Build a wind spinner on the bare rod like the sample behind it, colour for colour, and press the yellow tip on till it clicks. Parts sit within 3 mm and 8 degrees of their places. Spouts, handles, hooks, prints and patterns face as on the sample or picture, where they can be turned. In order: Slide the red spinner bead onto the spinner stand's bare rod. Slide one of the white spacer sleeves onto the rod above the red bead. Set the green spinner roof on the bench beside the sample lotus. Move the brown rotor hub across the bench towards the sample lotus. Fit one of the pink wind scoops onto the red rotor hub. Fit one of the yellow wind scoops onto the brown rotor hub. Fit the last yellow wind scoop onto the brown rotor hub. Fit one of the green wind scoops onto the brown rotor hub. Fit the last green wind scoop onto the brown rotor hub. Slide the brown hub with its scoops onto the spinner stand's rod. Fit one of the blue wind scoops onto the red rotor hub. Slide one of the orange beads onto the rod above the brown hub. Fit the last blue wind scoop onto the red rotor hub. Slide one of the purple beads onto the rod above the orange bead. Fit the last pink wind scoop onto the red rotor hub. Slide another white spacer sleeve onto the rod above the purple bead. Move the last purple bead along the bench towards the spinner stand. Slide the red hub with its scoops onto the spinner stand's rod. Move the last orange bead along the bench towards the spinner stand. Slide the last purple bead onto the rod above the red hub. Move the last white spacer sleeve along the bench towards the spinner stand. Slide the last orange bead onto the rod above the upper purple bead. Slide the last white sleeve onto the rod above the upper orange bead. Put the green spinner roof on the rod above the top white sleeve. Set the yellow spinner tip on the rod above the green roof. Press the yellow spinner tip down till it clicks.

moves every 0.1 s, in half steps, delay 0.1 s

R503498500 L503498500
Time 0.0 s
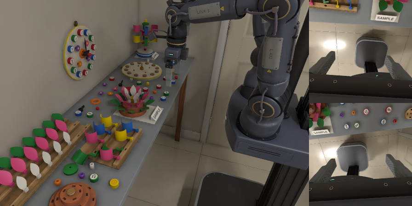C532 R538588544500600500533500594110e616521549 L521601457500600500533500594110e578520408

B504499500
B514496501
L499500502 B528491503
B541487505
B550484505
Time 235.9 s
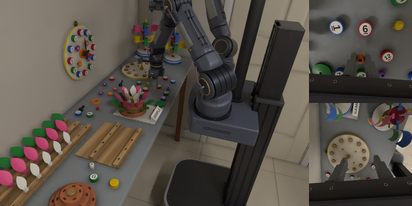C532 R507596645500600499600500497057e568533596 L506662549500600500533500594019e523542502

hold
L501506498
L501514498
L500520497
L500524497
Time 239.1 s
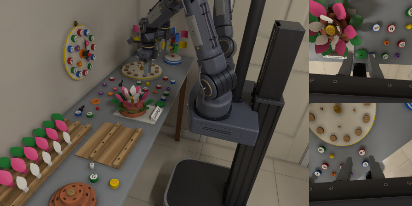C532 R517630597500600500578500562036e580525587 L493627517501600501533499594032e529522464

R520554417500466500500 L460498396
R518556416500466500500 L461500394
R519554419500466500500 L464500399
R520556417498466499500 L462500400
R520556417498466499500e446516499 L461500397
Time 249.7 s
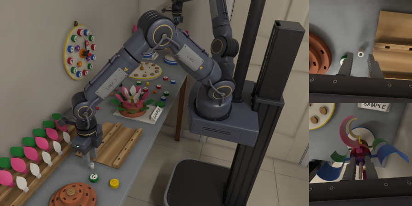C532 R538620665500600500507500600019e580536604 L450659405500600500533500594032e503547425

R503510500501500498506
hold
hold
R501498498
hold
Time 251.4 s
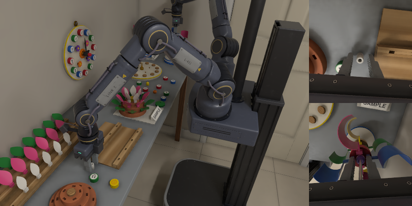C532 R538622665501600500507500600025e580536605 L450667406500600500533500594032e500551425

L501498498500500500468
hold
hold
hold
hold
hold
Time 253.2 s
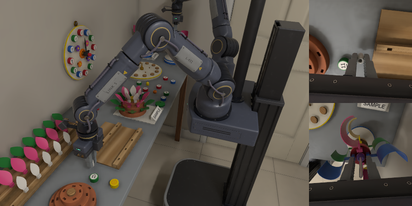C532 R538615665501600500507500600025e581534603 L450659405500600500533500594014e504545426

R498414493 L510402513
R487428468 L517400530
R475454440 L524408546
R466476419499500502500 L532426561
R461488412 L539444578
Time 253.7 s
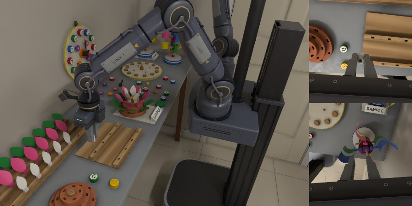C532 R534598656501600500508500600025e584528595 L454633414499600500533501594014e520530431

R468494426 L544466587
R473494438 L546480594
R482496456 L548492598
R491496474 L548498595
R498498487 L548498595
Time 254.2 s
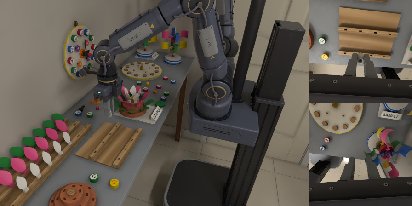C532 R526596640500600500508500600025e586525590 L466627439500600499533501594014e531523435

L548498595
R501500498 L549500597
L548500592
L548498595
L548498595
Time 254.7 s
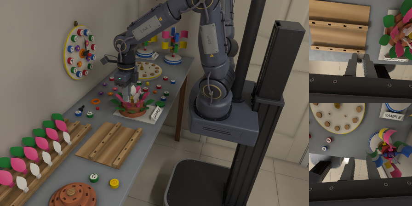C532 R526596639500600500508500600025e586525590 L479627465500600499533501594014e536521438

R503498500 L548500595
L546500594
L548500592e495496543
L548498592
L548498595
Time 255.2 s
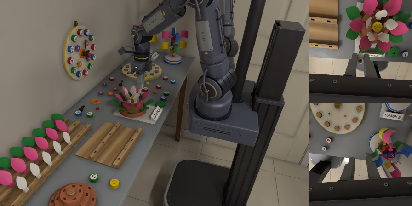C532 R526596639500600500508500600025e586525590 L492627492500600499533501594014e534520449

L546498594
L549500594
L549500594
L548498592
L548498595
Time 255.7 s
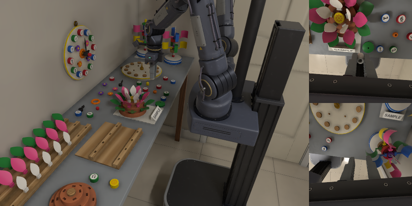C532 R526596639500600500508500600025e586525590 L505627518500600499533501594014e533521465

L548500595
L548504592
L545512590
L544524587
L541544579
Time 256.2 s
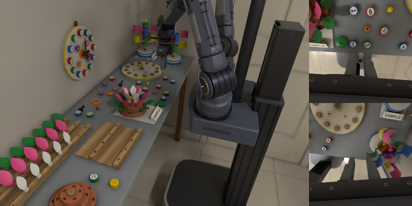C532 R526596639500600500508500600025e586525590 L517629545500600499533501594014e535526486

L534564568
L526580550
L520592535
L510588519
L505578507
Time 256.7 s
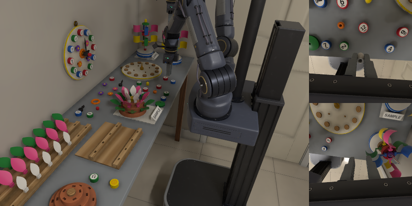C532 R526596639500600500508500600025e586525590 L525650560500600499533501594014e535538506

L501554498
L501530496
L501512496
L500502497
hold
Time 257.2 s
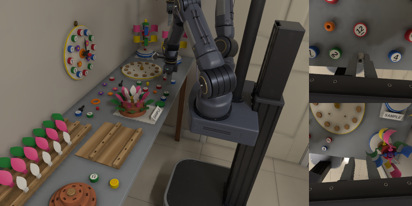C532 R526596639500600500508500600025e586525590 L525660561500600500533500594014e534543510

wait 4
R501496496
hold
hold
hold
L501506496
L501516496
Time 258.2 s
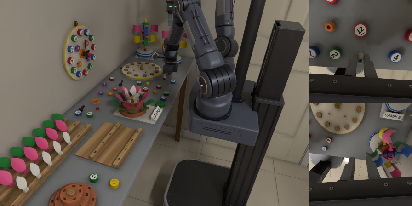C532 R526596639500600500508500600025e586525590 L525660561500600500533500594014e534543510

L500522497
L501524498502500501500
L501518498
L503512497
L501506498
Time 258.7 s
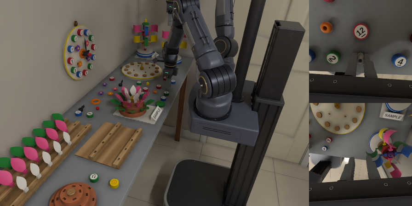C532 R526596639500600500508500600025e586525590 L525666561499600500533500594014e534546513

hold
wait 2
L501498498500500500510
L501498498500500500509
hold
hold
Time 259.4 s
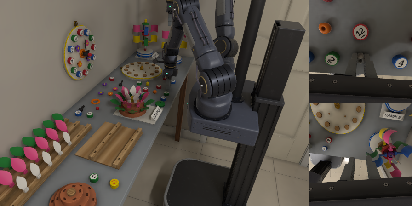C532 R526596639500600500508500600025e586525590 L525667561499600500533500594022e534546513

hold
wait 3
R499504489500500500511 L501488496
R497512476500502500500 L501474496
R494524458500504500500 L501452493
R488534443502504501500 L500438484
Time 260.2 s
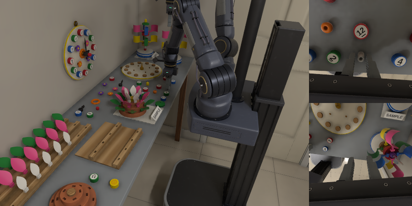C532 R525598636500600500509500600036e587525589 L525663560499600500533500594023e534543510

R485544425500506500500 L494446451
R484550416500506500500 L487468416
R483554412500506500500 L484480398
R483554412500508500500 L485486393
R483556412500508500500 L485488393
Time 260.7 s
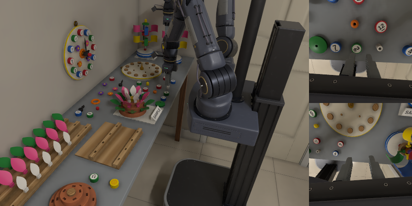C532 R520612615500600500514500599036e587523586 L522652542499600500533500594023e533530493

R483556412499508502500 L484488395
R483554412499506502500 L484486395
R483554412500506500500 L485486396
R481554411500508500500 L485488393
R481554414500508500500 L484488395
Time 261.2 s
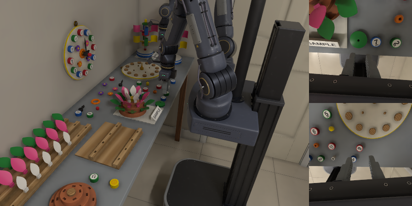C532 R515628591500600500521500598036e578525586 L518649513499600501533500594023e532523472

R484556411499508502500 L485486393
R484554413499506502500 L484488398
R483556412500506500500 L484488395
R483556412500508500500e425522481 L484486395
R483554415499508502500 L485486396498500499500
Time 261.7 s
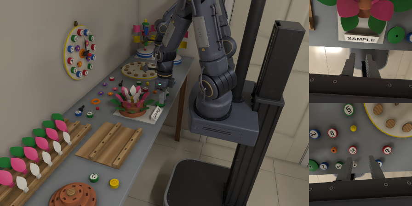C532 R510644567501600500528499596036e559529583 L513646484500600501533500594023e536519448

R484554416499508502500 L485488396
R487554429 L484488395
R490548450500504500500 L484486398
R495540472 L486488407
R501526490 L489490423
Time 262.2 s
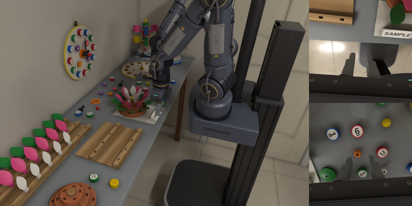C532 R506659549501600500533499594036e542536573 L509642456500600501533499594023e548520430

R503512500 L491492448
L496494468
L499496486
L498498496
hold
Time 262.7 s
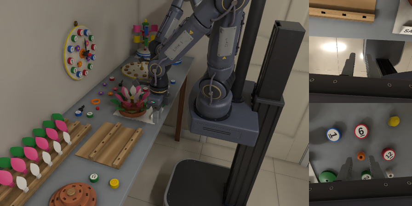C532 R506661548500600500533500594036e541537572 L507641446500600500533500594023e551520428

hold
hold
hold
R502500501 L503498503
R500500503 L502498504
hold
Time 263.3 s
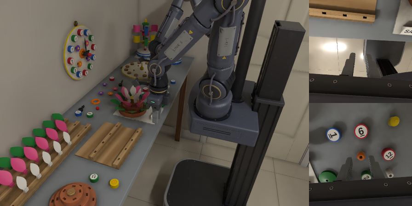C532 R506661548500600500533500594036e541537573 L507641446500600500533500594023e551520428

L502500501
hold
hold
R503506500
R504514501
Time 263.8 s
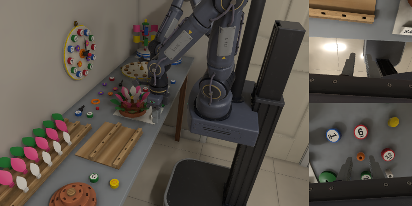C532 R506662549500600500533500594036e540537572 L507641446500600500533500594023e550520428

R503522503
R502524501
R501520498
R503516500
R502508501500500503500
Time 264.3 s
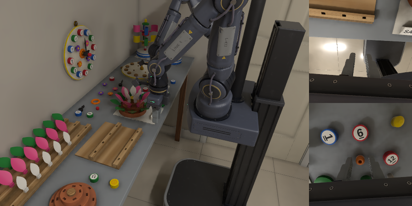C532 R506667549500600500533500594036e536540571 L507641446500600500533500594023e550520428

hold
hold
R502498501500500500465
hold
hold
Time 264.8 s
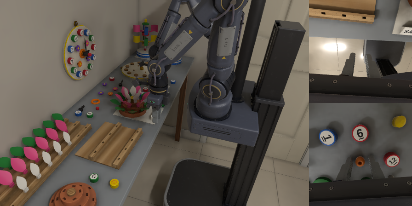C532 R506668549500600500533500594030e536540570 L507641446500600500533500594023e550520428

R501500498
hold
hold
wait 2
R502488501
R502474501
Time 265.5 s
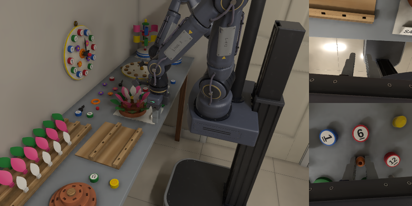C532 R506668549500600500533500594019e537540571 L507641446500600500533500594023e550520428

R503452503
R505432507
R509418523
R512414542
R519424561
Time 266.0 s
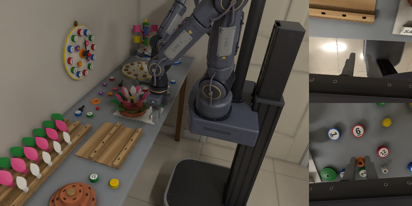C532 R507651552499600500533500594019e553530577 L507641446500600500533500594023e550520428

R524438577
R526446590
R526456593
R528458594
R528458594
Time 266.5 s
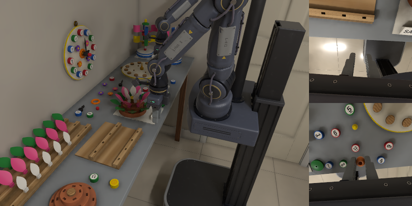C532 R513635575499600500533501594019e574525585 L507641446500600500533500594023e550520428

R526458593
R528458594
R526458593
R528458594
R528458594
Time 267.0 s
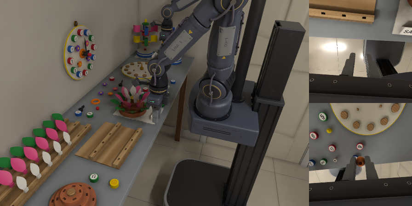C532 R520624601499600500533501594019e586523585 L507641446500600500533500594023e550520428

R528458594
R526458593
R526458593
R528458591
R528458591
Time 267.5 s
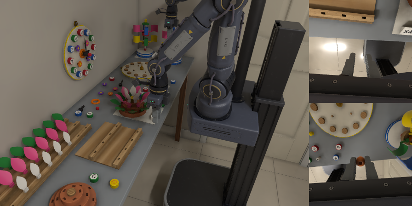C532 R527612627499600499533501594019e588524587 L507641446500600500533500594023e550520428

R528458594
R528458594
R526458590
R526460590
R524466580
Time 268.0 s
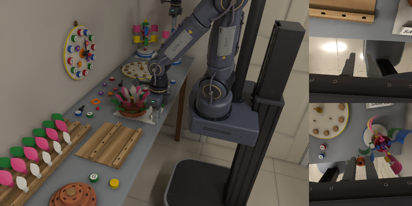C532 R535601653500600499533501594019e583528594 L507641446500600500533500594023e550520428

R521472568
R515492541e495516525
R507508519e503510515
R503508505e502504504
R501502498
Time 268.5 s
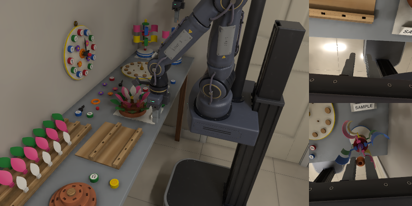C532 R538598666499600500533500594019e581532600 L507641446500600500533500594023e550520428

hold
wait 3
R503498497
R501498496
hold
hold
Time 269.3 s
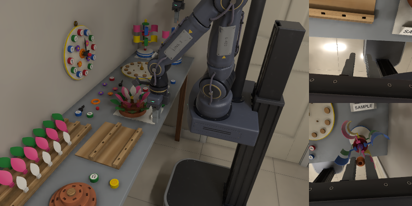C532 R538598665500600500533500594019e581532600 L507641446500600500533500594023e550520428

hold
R503506497
R503516497
R503520500
R503522500
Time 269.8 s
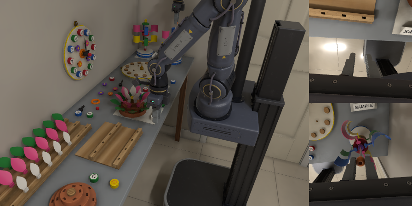C532 R538601665500600500533500594019e581532600 L507641446500600500533500594023e550520428

R501522498
R501520498
R503524497
R501532498
R501544498
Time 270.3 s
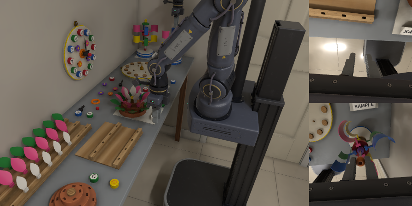C532 R538609665499600500533500594019e581533601 L507641446500600500533500594023e550520428

R501548498
R503542497
R501528498
R503518500
R503514500500500500510
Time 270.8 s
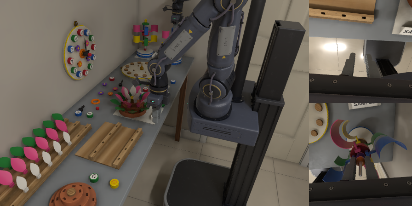C532 R538619665499600500533500594019e579535603 L507641446500600500533500594023e550520428

R503506497500500500506
hold
hold
R501498498
hold
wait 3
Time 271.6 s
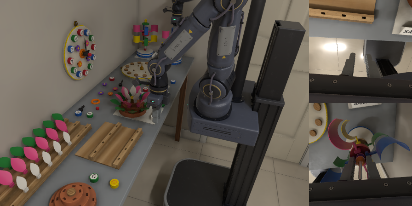C532 R538620665500600500533500594025e579535604 L507641446500600500533500594023e550520428

R501488498
R501474498
R501452498
R501432496
R500416487500498500500
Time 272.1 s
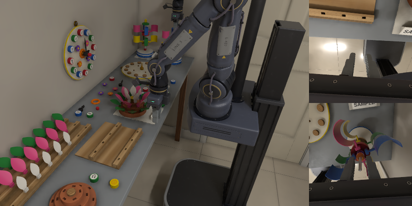C532 R538611665499600500533500594025e580533601 L507641446500600500533500594023e550520428

R498416475500494500506
R494454442500484500500
R491494411500474500500
R490514394500470500500
R491516396500472500500
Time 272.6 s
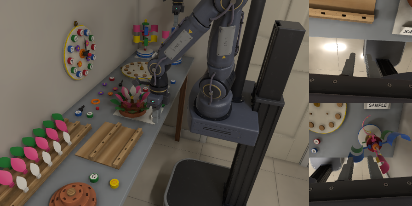C532 R536602648499600500516500599031e588525591 L507641446500600500533500594023e550520428

R488516396500470500500
R490516397500470500500
R488516399500472500500
R490516397500472500500
R488518396500470500500
